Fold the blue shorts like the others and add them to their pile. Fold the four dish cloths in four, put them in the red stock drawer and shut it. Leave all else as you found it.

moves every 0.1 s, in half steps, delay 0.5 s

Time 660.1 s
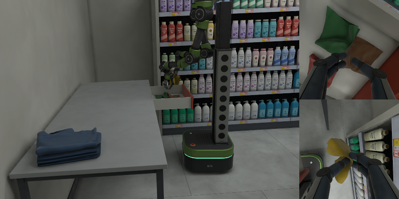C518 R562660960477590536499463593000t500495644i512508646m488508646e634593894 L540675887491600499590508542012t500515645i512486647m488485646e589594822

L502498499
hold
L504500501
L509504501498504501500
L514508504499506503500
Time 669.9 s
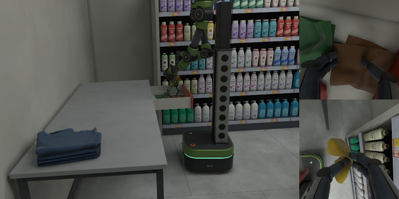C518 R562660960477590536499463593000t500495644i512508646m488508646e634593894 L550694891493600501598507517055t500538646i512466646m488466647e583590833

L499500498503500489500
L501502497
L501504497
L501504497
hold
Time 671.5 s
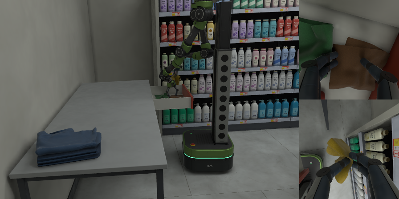C518 R562660960477590536499463593000t500495644i512508646m488508646e634593894 L549695892509599505598490516053t500536646i512466646m488466647e570581842

L512500504
L511500503
L509500501
hold
hold
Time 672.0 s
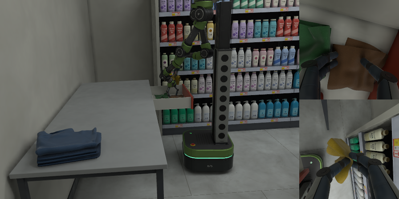C518 R562660960477590536499463593000t500495644i512508646m488508646e634593894 L550695893509600504598491516053t500536646i512466646m488465647e571581843

hold
hold
Li500499501
hold
hold
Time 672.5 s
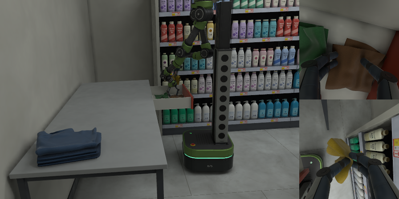C518 R562660960477590536499463593000t500495644i512508646m488508646e634593894 L551695894509600504598491516054t500536646i512466646m488465646e571581843

L501500497
L499500496501500502500
L495500497
L494500496501500502500
L492500496501500502500
L494500494501500504500
L494500496i500498500
L496498495
L499494496
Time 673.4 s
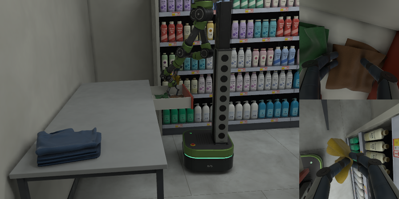C518 R562660960477590536499463593000t500495644i512508646m488508646e634593894 L551695894508600505598492516053t500536646i512466647m488466646e572582842

L501488497
L502482499
L502476499t500499500i500501500m500501500
L501472497498500501500
L501468496499500503500t500498500
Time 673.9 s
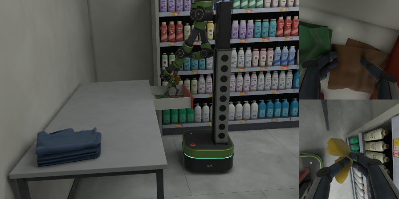C518 R562660960477590536499463593000t500495644i512508646m488508646e634593894 L549695893506600505598494516053t500536646i512465647m488466647e573583841

L500466487499500504500t500493498i500505499m500505499
L499464479500500506500t500498500i500502500m500502500
L496464470t500495500i500505500m500505500
L496466461498500507500t500496500i500505500m500504500
L494468456t500495500m500505500
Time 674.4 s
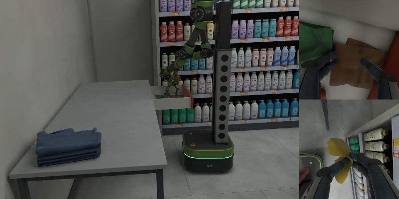C518 R562660960477590536499463593000t500495644i512508646m488508646e634593894 L549691893506600505598494516053t500536646i512465647m488466647e577587836

L493472454498500507500t500490500i500510500m500510500
L493478454498500507500t500495500i500505500m500505500
L494482458498500507500t500490500i500510500m500510500
L493484460500500506500t500495500i500505500m500505500
L494488464500500506500t500495500i500505500m500505500
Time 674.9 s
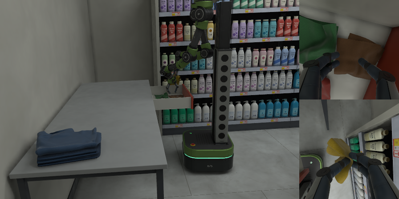C518 R562660960477590536499463593000t500495644i512508646m488508646e634593894 L548684888502600504599498516041t500529645i512471647m488471646e585592826

L496492468500500506500t500495500i500505500m500505500
L497494473t500495500i500505500m500505500
L497496480499500504500i500505500m500505500
L497496486t500496499i500503499m500503499
Lt500491496i500507497m500507497
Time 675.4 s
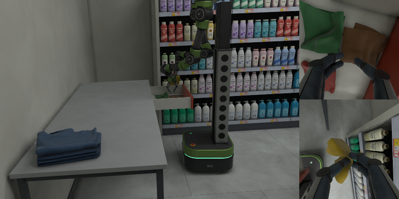C518 R562660960477590536499463593000t500495644i512508646m488508646e634593894 L546680879497600503599502517020t500519645i512481647m488481647e591595819

Lt500499500i500501500m500501500
Lt500496498i500504499m500504499
Lt500494497i500506498m500505498
Lt500503501i500499501m500499501
hold
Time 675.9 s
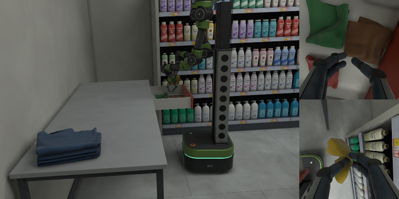C518 R562660960477590536499463593000t500495644i512508646m488508646e634593894 L545679875494600503598505517009t500513645i512487646m488487646e593596816

L502502499
L504506499t500503502i500498501
L504514499
L504520501
L505526503502500499500
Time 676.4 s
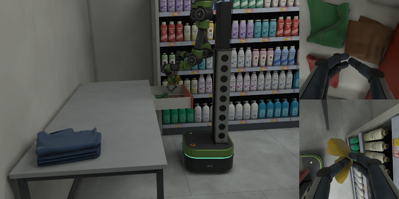C518 R562660960477590536499463593000t500495644i512508646m488508646e634593894 L545679875494600503598505516000t500508643i512491645m488491645e593596816

L505532503
L503536503
L503536501503500501500
L502536499
L502538499
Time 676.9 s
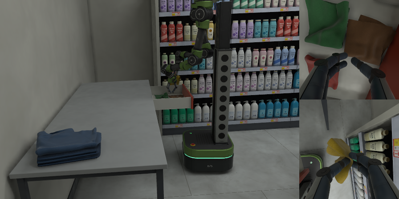C518 R562660960477590536499463593000t500495644i512508646m488508646e634593894 L546682875494600503599505516007t500513646i512488647m488489646e593595817

L502534499
L502530499
L501524497
L501518497
L502510499
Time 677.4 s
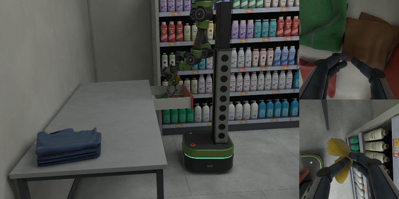C518 R562660960477590536499463593000t500495644i512508646m488508646e634593894 L546689875494600504598505517007t500513646i512488647m488489646e590595819

L502504499
L502496499
L502486499m500498501
L501472497
L501460497
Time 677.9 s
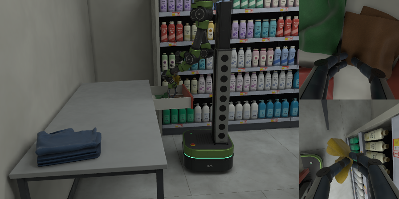C518 R562660960477590536499463593000t500495644i512508646m488508646e634593894 L546695875494600505598505517007t500513646i512488647m488489646e588594821

L503448495
L503440491500498500500
L504434486500496500500
L505434477497494499500
L507434470497494499500
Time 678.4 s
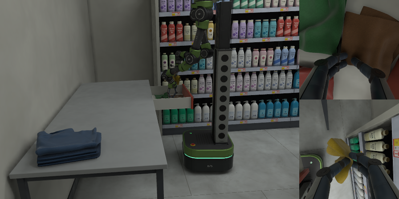C518 R562660960477590536499463593000t500495644i512508646m488508646e634593894 L546692875494600505598505517008t500513646i512488647m488488647e590595820

L510436461497494499500
L511442458500494500500
L510450461500494500500
L509462465
L508472472498496501500
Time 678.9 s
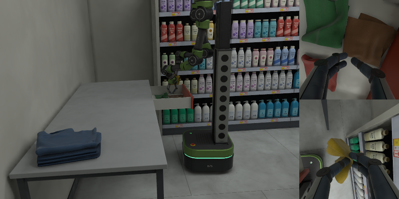C518 R562660960477590536499463593000t500495644i512508646m488508646e634593894 L546680873494600504598505519008t500513646i512488647m488488647e596596814

L506482481
hold
hold
L501498497
hold
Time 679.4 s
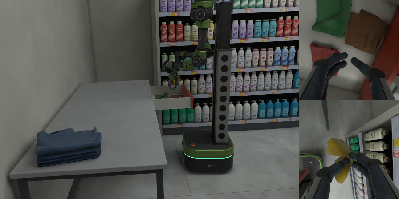C518 R562660960477590536499463593000t500495644i512508646m488508646e634593894 L548669865494600504597505523008t500513646i512488647m488488647e602597808

hold
R495492497499500503500 L497496492502498499500t500501500
R488484496497498505500 L492494482503494501500i500499500m500499500
R478472492494498508500 L485492469503490503500
R470464491491496511500 L480488458504486505500t500502500i500498500m500498500
R460454486488496515500 L473486444504480507500
R454448484487494517500 L465484434505476509500t500503500i500497500m500498500
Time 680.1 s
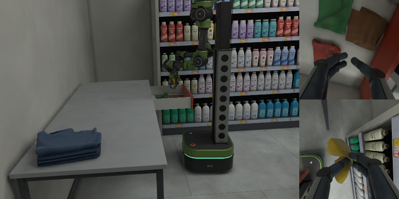C518 R562660960477590536499463593000t500495644i512508646m488508646e634593894 L549668863494600503597505523008t500513646i512488647m488488647e604597807

R446442478486494515500 L460484418505470509500i500498500
R444440470485494513500 L454482408505466509500t500502500i500497500m500498500
R442438454489496506500 L454484399505464509500m500498500
R445438436494498500500 L455486397503464509500t500502500i500498500m500497500
R453440417496500493500 L458490394501464508500
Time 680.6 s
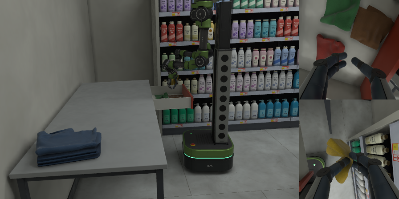C518 R556654958470590531499468595000t500495644i512508646m488508646e633594896 L544666856491599505594507532012t500515646i512486647m488486647e607598804

R461446403497500491500 L462494393500462506500t500503500i500497500m500497500
R472456398497502491500 L465498389499462504500
R482468394497500491500 L467500389499462504500t500503500i500497500m500497500
R491478398493500492500 L471502387497464503500
R498488399491500491500 L475506388497466503500t500503500i500497500m500497500
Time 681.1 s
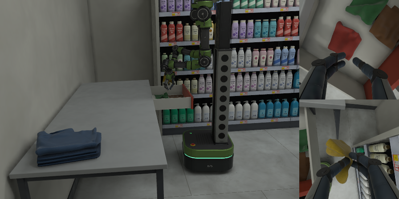C518 R544641949465591523498475597000t500495644i512508646m488508646e632595902 L535663836484599506583510554017t500518646i512483647m488483647e613597803

R502492400487500492500 L481508386496466501500
R506494397487498492500 L485510387496466499500t500503500i500497500m500497500
R509496396487498492500 L492510387496466499500
R513496392487498492500 L495512386496468499500t500503500i500497500m500497500
R516496389485498492500 L502512386496468499500
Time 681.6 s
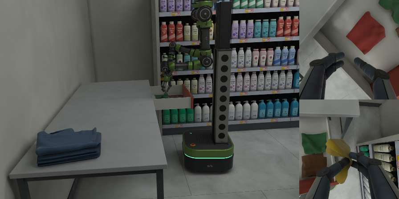C518 R539634928472594521497477597000t500495644i512508646m488508646e635595908 L528663814480598501566512574024t500521646i512480647m488480647e612597805

R518496389485500492500 L506512386495468497500t500503500i500497500m500497500
R518496389485500492500 L513512386495468497500
R518496391485498492500 L517512387497470497500t500503500i500497500m500497500
R520498390485498492500t500526483 L523512387497470497500
R523498391487498492500 L526510388497470497500t500502500i500497500m500498500
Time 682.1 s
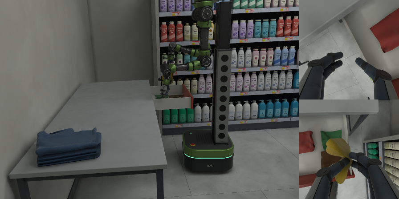C518 R541633906478597513495485599000t500495644i512508646m488508646e637595914 L525665790481598495547514587032t500525646i512476647m488476647e608598804

R525498392487500492500 L530510389497470497500
R526498394485500492500 L533508390497470499500t500502500i500498500m500498500
R524498395485498492500 L537508391497472499500
R524500395485498492500 L540506392497472499500t500502500i500498500m500498500
R526500396485498492500 L540506392497474499500
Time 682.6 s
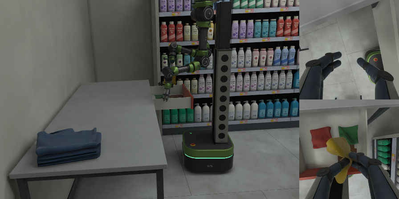C518 R544633883483599504494495600000t500495644i512508646m488508646e634595920 L528668766485598489527514595039t500529646i512473647m488473647e603597801

R528500396485500492500 L540504392496474499500t500502500i500498500m500498500
R528500396484500491500 L544502392496474499500
R528500396484498491500 L547500394496474499500t500502500i500498500m500498500
R526502396485498492500 L549500395497476499500
R526502396485498492500 L552498398497478499500t500502500m500498500
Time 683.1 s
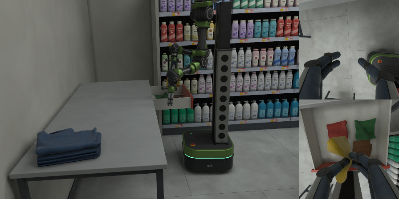C518 R549633861489599495493505600000t500495644i512508646m488508646e628596921 L535670744489598486507515599043t500531646i512470647m488471647e599597794

R526502396485500492500 L555496399497478499500i500499500
R527502398485500492500 L557494401496478499500i500498500m500498500
R527502398485500492500 L562492401496478499500
R525504399483498493500 L565490404496478499500t500502500i500498500m500498500
R524506395482498496500 L568490408496478499500
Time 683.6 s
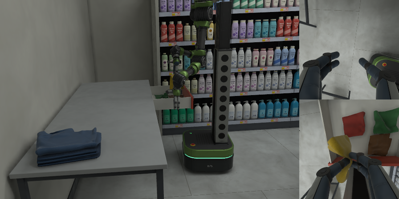C518 R555633839495599485493515599000t500495644i512508646m488508646e620597919 L544671721492598482490517598048t500533646i512468647m488468647e595595784

R521510392480500498500 L569488411497480499500
R518516391480500503500 L568488420497482499500i500499500
R516522391480500503500 L564488428497484499500m500499500
R514528396478500503500 L556488441497486499500i500499500
R511532406478502503500 L547488453497488499500
